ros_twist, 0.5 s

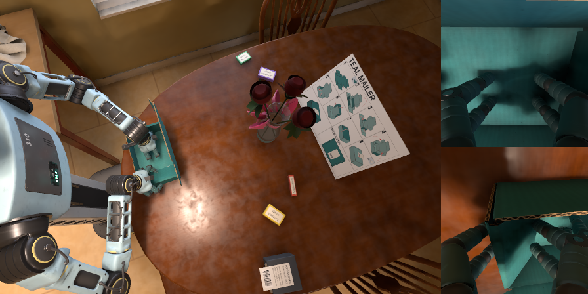R 314 -78 798, 31 11 -95, 0 99 12, 45, tips 18 -31 131, 19 31 131, -19 29 131, -19 -31 131. L 338 68 762, 0 0 -100, 1 100 0, 50, tips 19 33 131, 19 -34 131, -19 -33 131, -19 33 131. Base. Camera 511 -301 1825, 10 25 -96, 94 -34 1

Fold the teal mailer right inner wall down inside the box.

right_twist: {linear: {x: -0.001, y: 0.001, z: -0.009}, angular: {x: -0.11, y: -0.05, z: -0.01}}
right_gripper: {position: 0.043}
right_thumb: {thumb_x: 0.000, thumb_y: 0.000, thumb_z: 0.000}
right_index: {index_x: 0.000, index_y: 0.000, index_z: 0.000}
right_middle: {middle_x: 0.000, middle_y: 0.000, middle_z: 0.000}
right_ring: {ring_x: 0.000, ring_y: 0.000, ring_z: 0.000}
left_twist: {linear: {x: 0.000, y: 0.001, z: 0.000}, angular: {x: 0.00, y: 0.00, z: 0.00}}
left_gripper: {position: 0.052}
left_thumb: {thumb_x: 0.000, thumb_y: 0.000, thumb_z: 0.000}
left_index: {index_x: 0.000, index_y: 0.000, index_z: 0.000}
left_middle: {middle_x: 0.000, middle_y: 0.000, middle_z: 0.000}
left_ring: {ring_x: 0.000, ring_y: 0.000, ring_z: 0.000}
cmd_vel: {linear: {x: 0.000, y: 0.000}, angular: {z: 0.000}}
